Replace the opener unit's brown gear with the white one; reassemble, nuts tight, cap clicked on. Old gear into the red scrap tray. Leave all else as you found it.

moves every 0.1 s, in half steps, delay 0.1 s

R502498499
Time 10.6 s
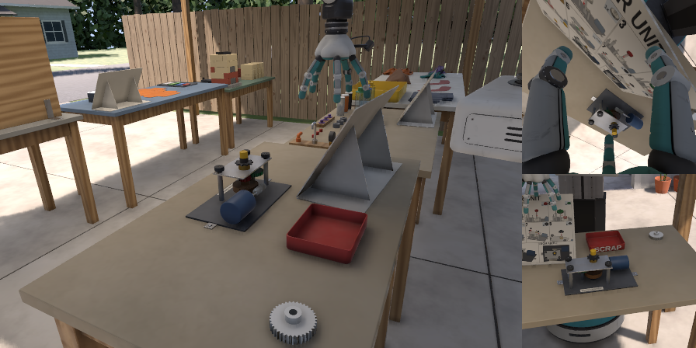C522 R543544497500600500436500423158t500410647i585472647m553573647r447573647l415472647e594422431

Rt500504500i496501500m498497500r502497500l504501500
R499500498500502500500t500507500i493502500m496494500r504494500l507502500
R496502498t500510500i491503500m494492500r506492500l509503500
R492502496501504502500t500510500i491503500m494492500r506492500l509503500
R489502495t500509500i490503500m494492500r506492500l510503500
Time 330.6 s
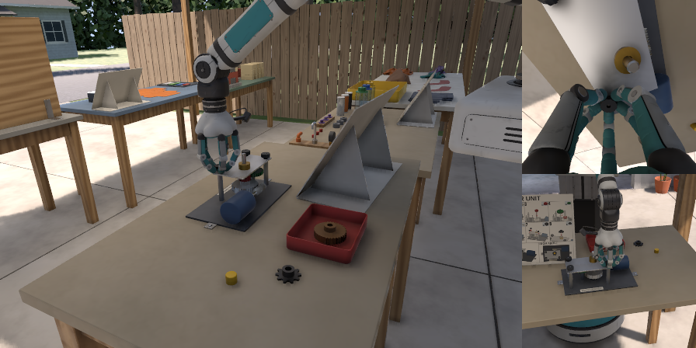C522 R465586469500600500457500410021t500481646i517495647m511514647r489515647l482494646e543469433

R503496501501606502500
R503496501501606502500
R504496502500606500500
R504496502498606501500
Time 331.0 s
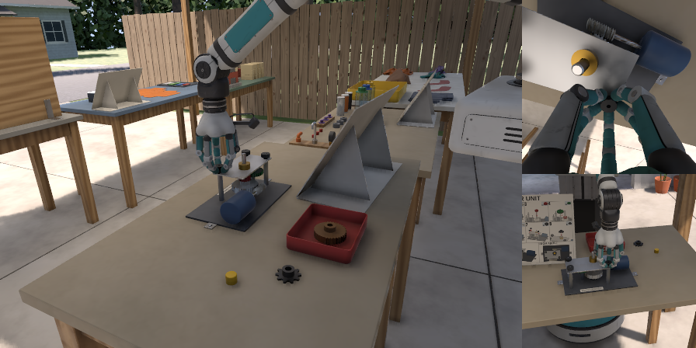C522 R465586469500600500406500466021t500481646i518495647m511514647r489515647l482494646e543469433

R504496502498606501500
R504496499500606500500
R504496499500606500500
R504496499500606500500
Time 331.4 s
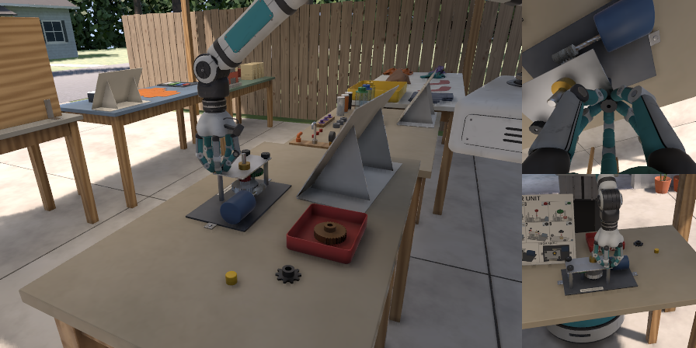C522 R464586469500600500409500542021t500481646i517495647m511514647r489515647l482494646e544468433

R504496499500608500500
R504496499500606500500
R504496499500606500500
R504496499500606500500r513481487l516505491
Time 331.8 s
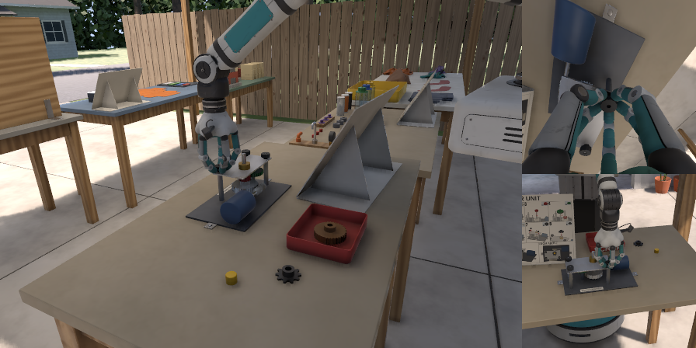C522 R465586469500600500465500594021t500481646i518495647m511514647r489515647l482494646e543468433

R504496499500606500500
R504496499498606501500
R504496499498606501500
R504496499500606500500
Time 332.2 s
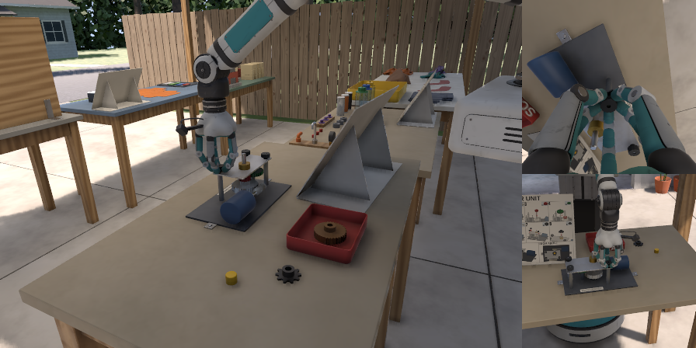C522 R465586469500600500541500591021t500481646i518495647m511514647r489514647l482494646e544468433

R504496499500606500500
R504496499500606500500
R503496501500606500500t500513493i483505491m489487491r512484489l514505493
R502496499500606500500t500505498i493502497m495494497r505493496l506502498
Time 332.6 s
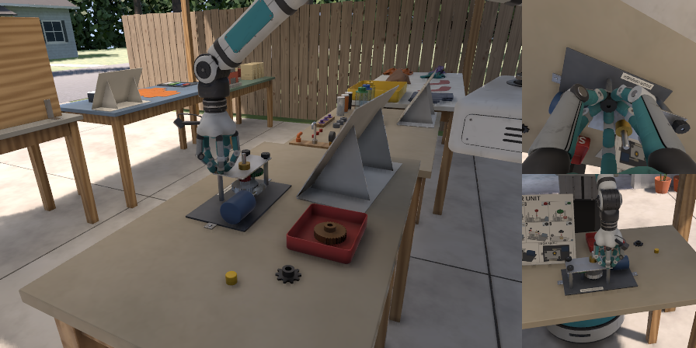C522 R465586469500600500593500536021t500481646i517495647m510514647r489514647l482494646e543469433

R502496499500606500500t500499500i501500500m501500500r501500500l500500499
R503496501500584500500r499500500l500500499
R503496501500542500500m500501499r499500499l499500499
Rt500500499i500500499r499500499
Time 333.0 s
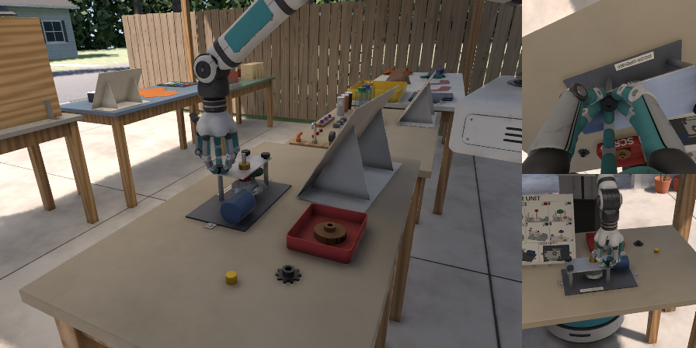C522 R465586469500600500598500480025t500479647i519494647m512515647r488516647l481494646e543469433

Rt500498499i502500499m500502499r499501499l498499499
Rt500495499i505498499m503505499r497504499l496498500
R503498501501496502500t500495500m503505500r497504500l496498501
R504498499501464502500t500498500i503499500m502503500r498503500l497499501
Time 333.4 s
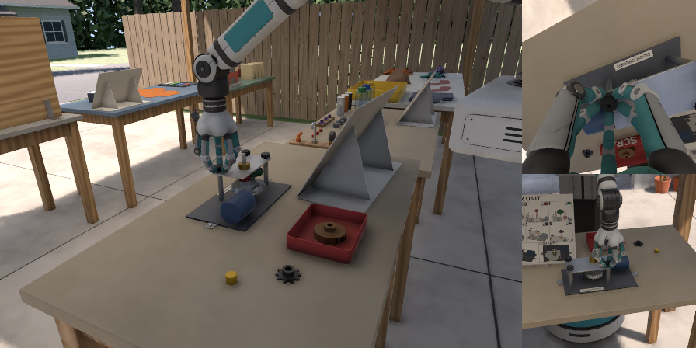C522 R465586469500600500598500480033t500475646i523493646m514519646r486519646l477492646e544468433

R504498499500424500500
R503498501500402500500
R503498501500396500500
R503498501500394500500
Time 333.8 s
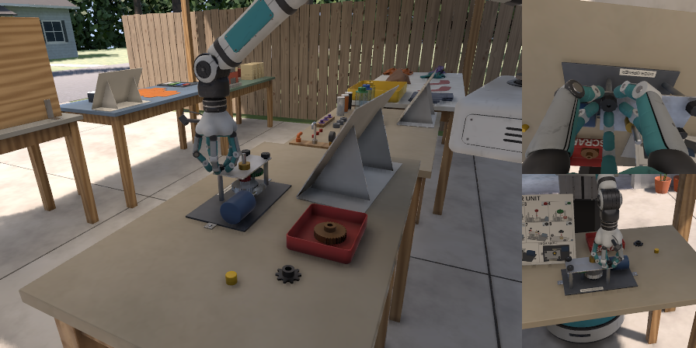C522 R465586469500600500590500543034t500475646i524493646m515520646r485520647l476492646e544468433

R503498501500394500500
R503498501500394500500
R504496499500394500500
R504496499500394500500
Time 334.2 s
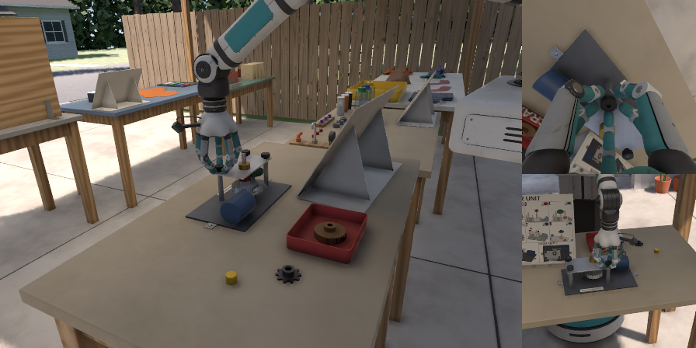C522 R465586469500600500534500594034t500475646i524493646m515520646r485520647l476492646e544468433

R503498501500394500500
R503498501500394500500
R503498501500394500500
R503498501500394500500
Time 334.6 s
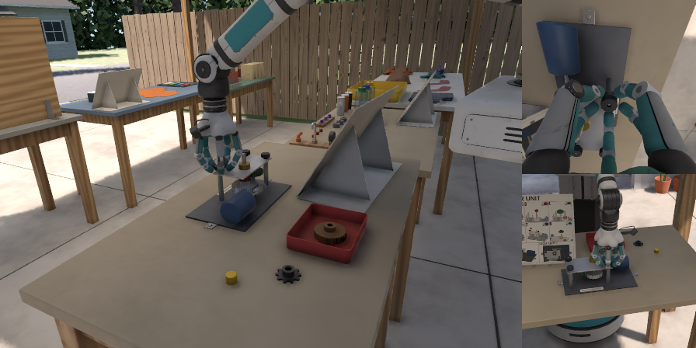C522 R465586469500600500458500591034t500475646i524493646m515520646r485520647l476492646e544468433

R503498501500394500500
R503498501500394500500
R503496501500394500500
R503498501500394500500
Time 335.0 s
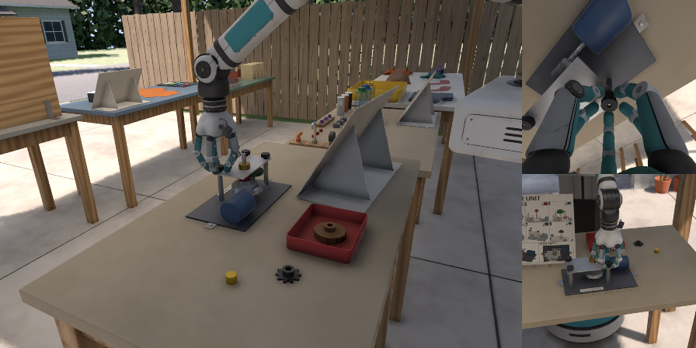C522 R465586469500600500406500534034t500475646i524493646m515520646r485520647l476492646e544468433

R502498499500394500500
R503498498500394500500
R504496499500394500500
R503496501500394500500
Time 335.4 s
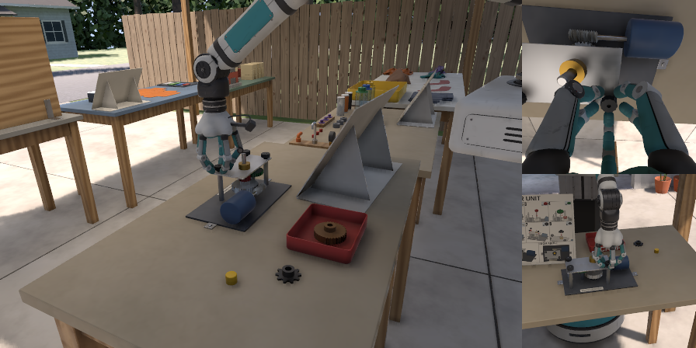C522 R465586469500600500409500458034t500475646i524493646m515520646r485520647l476492646e544468433

R503498501500394500500
R503498501500394500500
R503498501501394502500
R503498501501394502500
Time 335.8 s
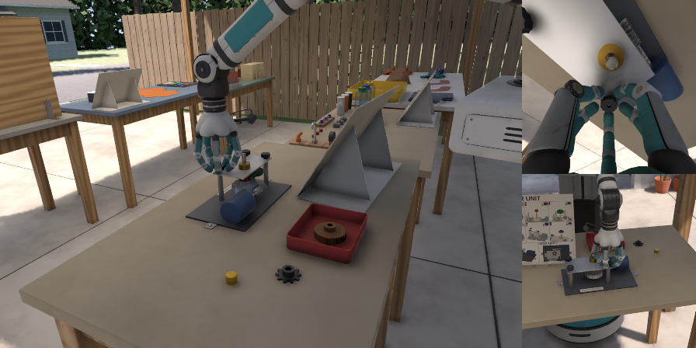C522 R465586469500600500465500406034t500475646i524493646m515520646r485520647l476492646e543469433

R504498499500396500500
R504498499500396500500
R503498501500394500500t500501500i499500500m499499500r502498500l502501500
R503496501500394500500t500504500i496501500m498497500r503496500l504502500
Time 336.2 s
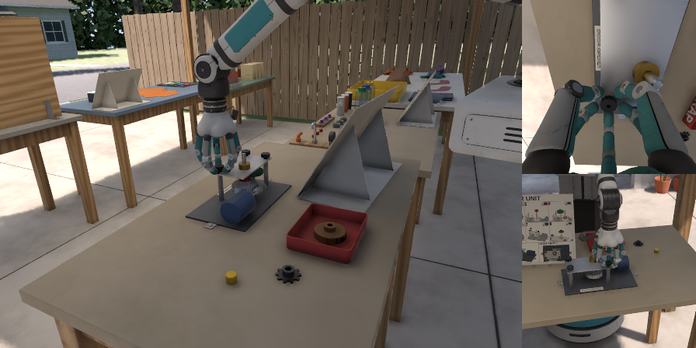C522 R465586469500600500540500408034t500475646i524493646m515520646r485520647l476492646e543468433

R503496501500398500500
R503498501500432500500t500504500i496501500m498497500r503496500l505501500
R503498501t500504500i496501500m497497500r503496500l505501500
Rt500504500i496501500m497497500r501500500l505501500
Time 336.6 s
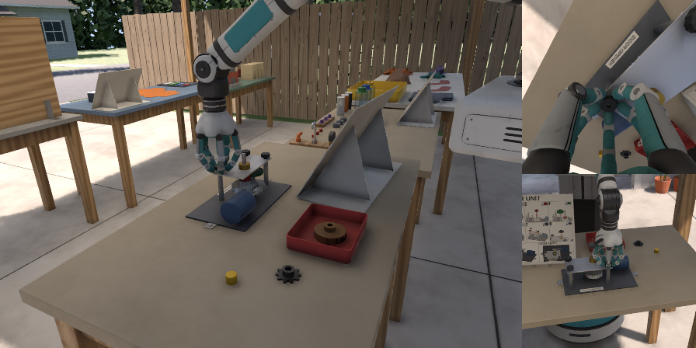C522 R465586469500600500579500439025t500480646i520494646m512517646r488516647l481494647e543469433

Rt500499500i496501500m497496500l500500499
R504498499501504502500t500502498i497501498m498497498r504495497l505502497
R504498499500538500500t500507496i490503494m494492494r508488493l512504493
R503498501500580500500t500511495i487504492m492489492r510486492l516505492
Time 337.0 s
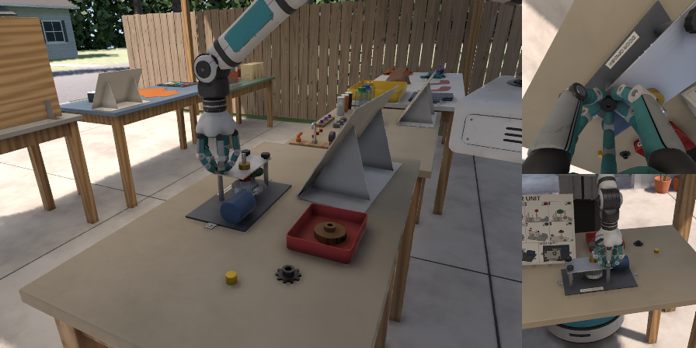C522 R465586469500600500572500431023t500480646i518494646m511515646r489515647l482494646e543468433

R503498501500602500500m492490493
R503496501500606500500t500511495i486505492m491489492r510486491l516505491
R503496501500606500500t500513493i483506490m489487490r511484489l518505489
R503496501501606502500i482506490m488486490r512483489l519506489
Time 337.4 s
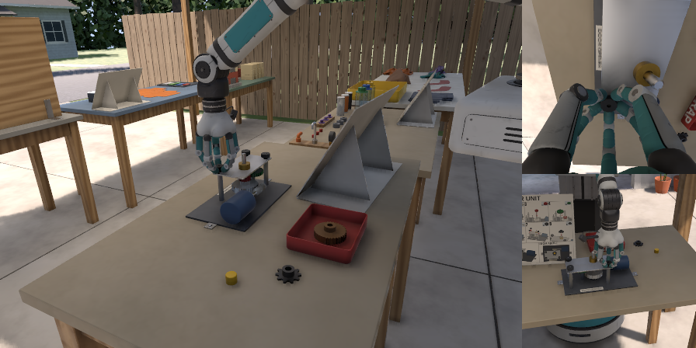C522 R465586469500600500504500400021t500481646i518494646m511515646r489515647l483494646e543469433

R504496499501606502500
R504496499500606500500l519505489
R503496501498606501500
R503496501498606501500
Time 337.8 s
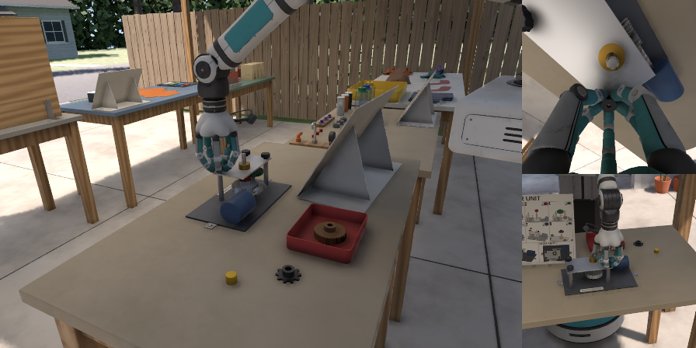C522 R465586469500600500433500426021t500481646i518495646m511515646r489515647l483494646e544468433

R504496499500606500500
R504496499500606500500
R504496499500606500500
R503496501500606500500
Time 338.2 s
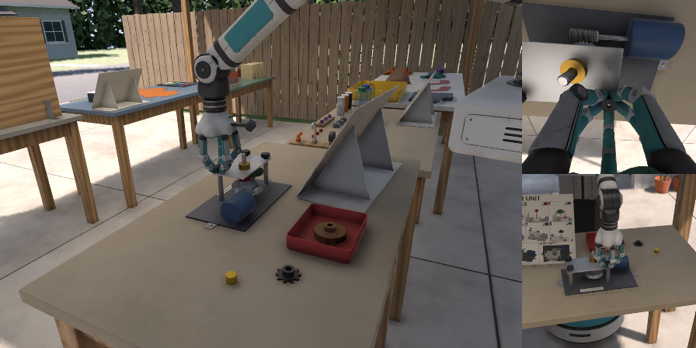C522 R465586469500600500400500495021t500481646i518495646m511515646r489515647l483494646e544468433

R503496501500606500500
R504496499498606501500
R504496499498606501500
R503496501500606500500
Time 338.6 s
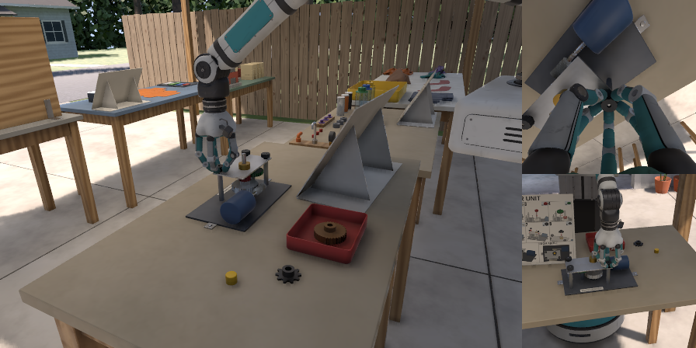C522 R465586469500600500425500566021t500481646i518495646m511515646r489515647l483494646e544468433

R503496501500606500500
R503496501500606500500
R503496501500606500500
R503496501500606500500i481505488
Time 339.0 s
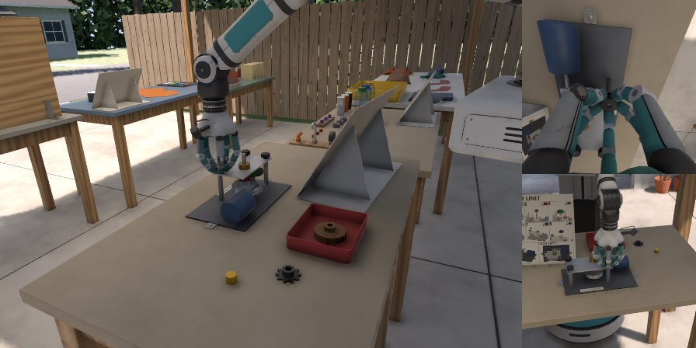C522 R465586469501600500493500600021t500481646i518495646m511515646r489515647l483494646e543469433

R503496501501606502500
R503496501501606502500
R503496501499606503500
R503496501498606501500
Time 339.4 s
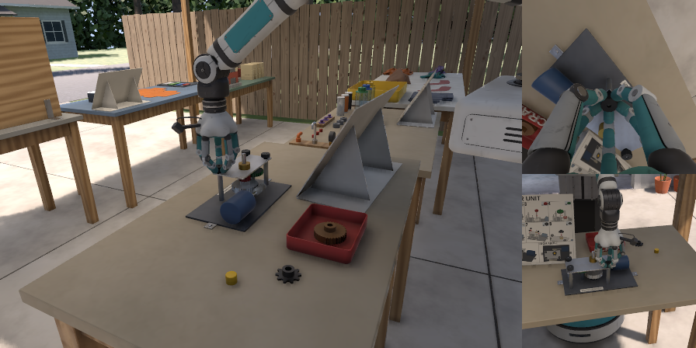C522 R465586469500600500565500576021t500481646i518494646m511515646r489515647l483494646e543468433

R503496501500606500500
R503496501500606500500t500508496i489503494m492492494r507490493l511503494
R503496501500606500500t500501499i498501499m499499499r501498499l502501499
R503496501500600500500t500499500i501500500m500501500r500501500l499500500
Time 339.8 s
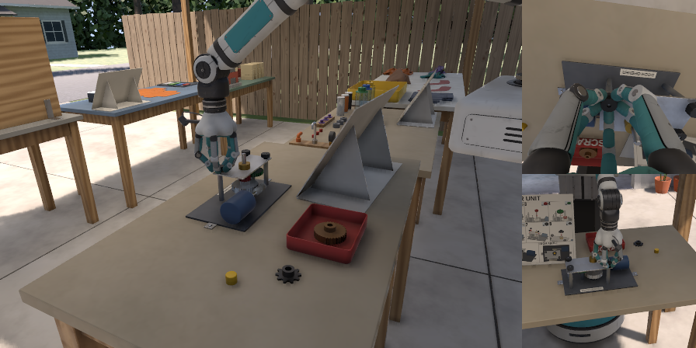C522 R465586469500600500600500508022t500481646i518494646m511515646r488515647l482494646e543469433

R503496501500564500500
R503496501501524502500t500499500i501500500m500500499r500500499
Rm500501500r499500500l500499500
Rt500496499i503499499m502503499r498502499l497498499
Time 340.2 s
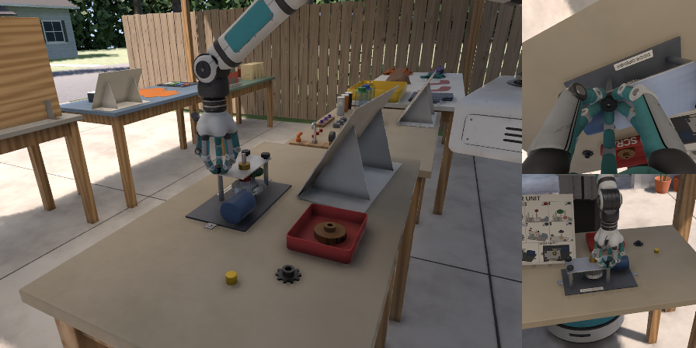C522 R465586469500600500598500479026t500479646i520494646m512516646r488517647l480494647e544468433

Rt500497500i503499500m502503500r498502500
R504498499500486500500t500498500m502502500
R504498499500448500500r498502500l498499500
R504498499500412500500m501501501
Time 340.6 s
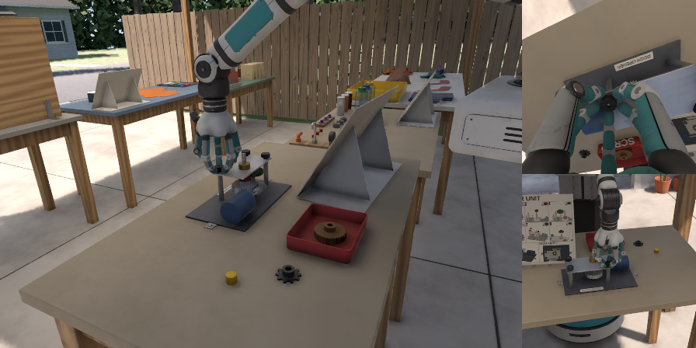C522 R465586469500600500600500496032t500476646i522493646m514519646r486519647l478492646e544468433

R503498501500398500500t500499501i501499501r499501500l499500501
R503498501500394500500r500501500
R503498501500394500500
R503498501500394500500i501500500
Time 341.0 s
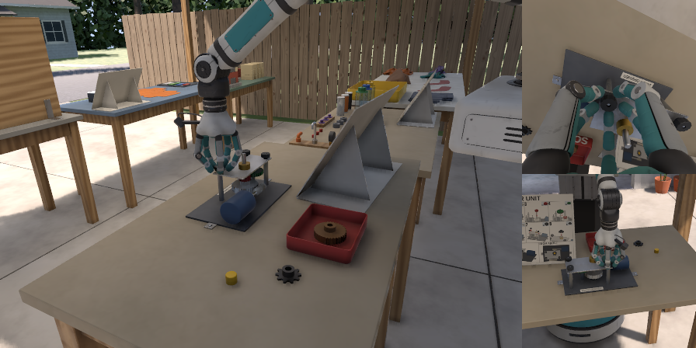C522 R465586469500600500575500566034t500475647i523492647m515520647r485520647l477492647e544468433

R503498501500394500500
R504498499500394500500
R504498499500394500500
R503496501500394500500
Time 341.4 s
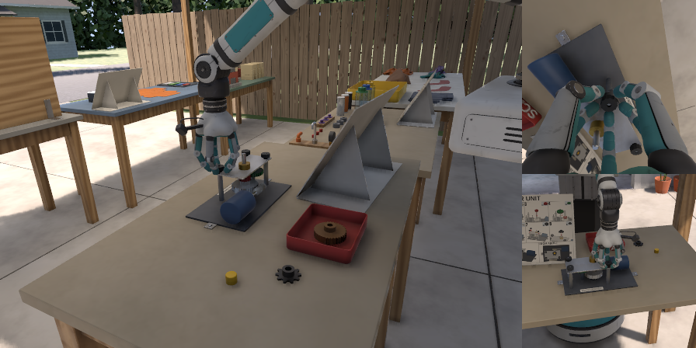C522 R465586469500600500507500600034t500475647i524492647m515520647r485520647l477492647e544468433

R503496501500394500500
R503498501500394500500
R503498501500394500500
R503498501500394500500
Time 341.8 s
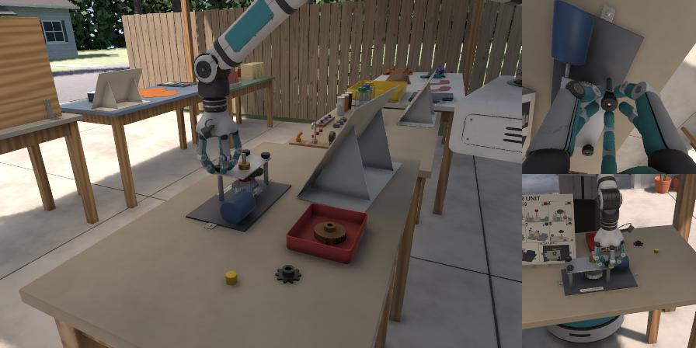C522 R465586469500600500434500576034t500475647i524492647m515520647r485520647l477492647e544468433

R503498501500394500500
R503498501500394500500
R502498499500396500500
R503498498500396500500
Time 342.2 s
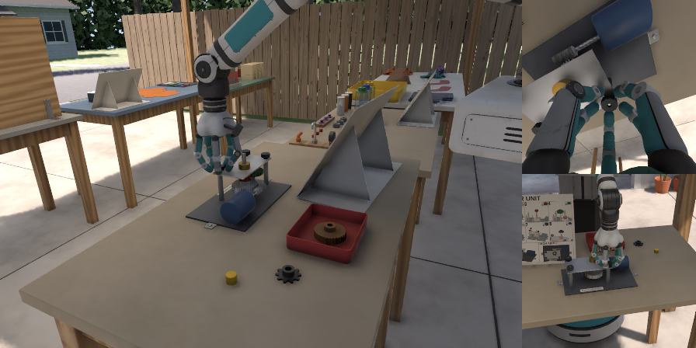C522 R465586469500600500400500508034t500475647i524492647m515520647r485520647l477492647e543469433

R504496499500394500500
R503496501500394500500
R503498501500394500500
R503498501500394500500
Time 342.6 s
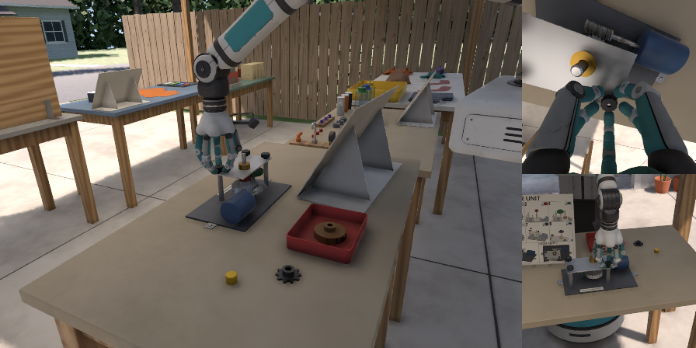C522 R465586469500600500423500436034t500475647i524492647m515520647r485520647l477492647e543469433

R503498501501394502500
R503498501501394502500
R504496499500394500500
R503496501500394500500
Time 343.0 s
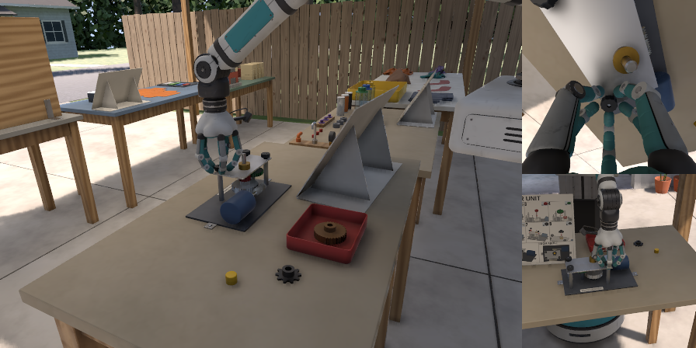C522 R465586469500600500491500400034t500475647i524492647m515520647r485520647l477492647e544468433

R503498501500394500500t500501500i499500500m499500500r500499500l501501500
R503498501500394500500t500505500i496501500m497497500r502497500l504502500
R503498501500394500500t500506500i495502500m497496500r503496500l505502500
R503498501500410500500t500506500i494502500m497496500r503496500l506502500
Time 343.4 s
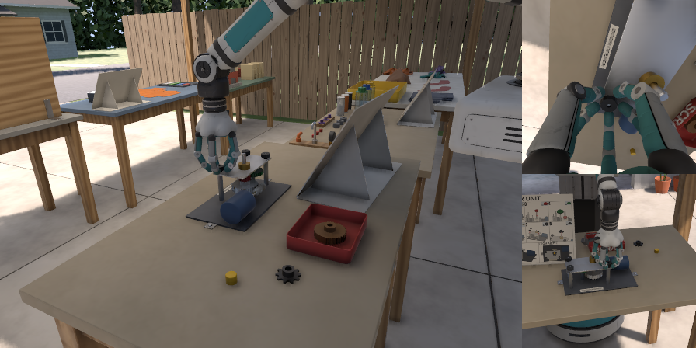C522 R465586469500600500564500423028t500479647i521493647m513518647r487518647l479494647e543469433

R504498499500450500500t500506500i494502500m497495500r504495500l506502500
Rt500501499i494502499m497495499r501499499l501500499
Rt500504498i496501498m498497498r503497498l505502498
Rt500510494i489504493m493491493r507491493l512505493
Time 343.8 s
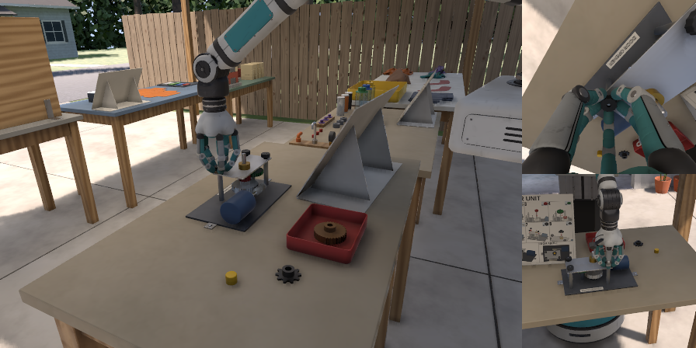C522 R465586469500600500579500439024t500480648i518494648m511515647r487516647l481493648e543469433

R502498499500516500500t500515492i483506489m490486490r512485490l519507489
R502498499500556500500t500516491i482506488m489485489r512484489l520507487
R504496499501590502500i481506489m488485489r512484489l521506488
R504496499501604502500m487485489
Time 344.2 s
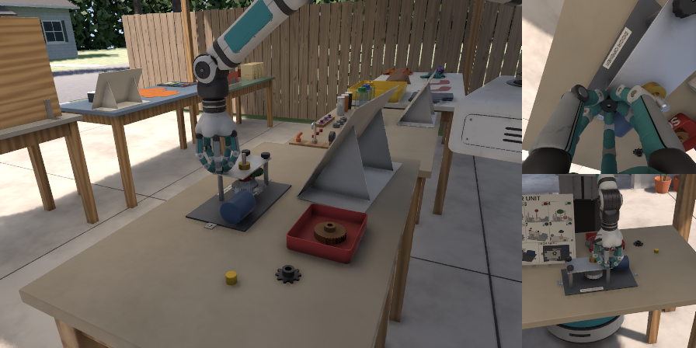C522 R465586470500600500552500415021t500482646i516494646m512514646r489516646l482495647e543469433

R504496499498606501500i482507489m486486489l521504488
R503496501498606501500
R503496501500606500500
R502496499500606500500
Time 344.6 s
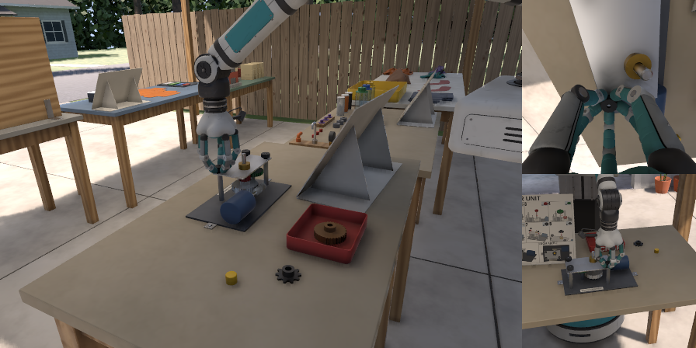C522 R465586469500600500477500403021t500482646i517494646m512514646r489516646l482495647e544468433

R502496499500606500500
R503496501500606500500t500515492i482508488r510483489l521504488
R503496501500606500500
R503496501500606500500
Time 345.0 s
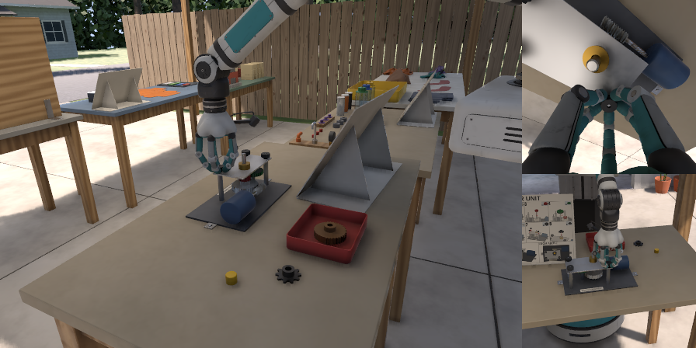C522 R465586469500600500415500447021t500482647i517495646m511514646r488515646l482494647e543469433

R503496501500606500500
R503494501498606501500
R503494501499606503500
R503496501501606502500
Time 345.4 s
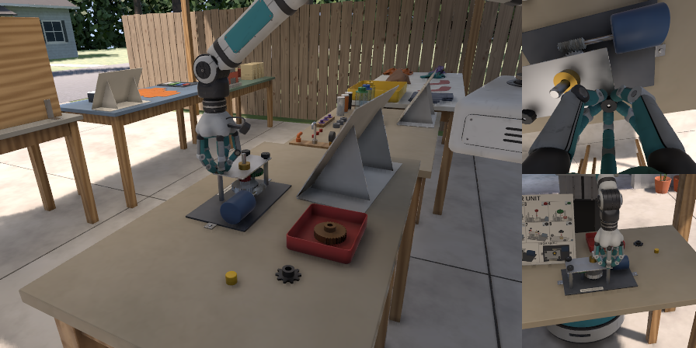C522 R465586469500600500402500522021t500482647i517495646m511515646r488515646l483494647e544468433

R503494501500606500500
R503494501500608500500
R504496502500608500500i482505489m487486489r512484489
R504494502500606500500
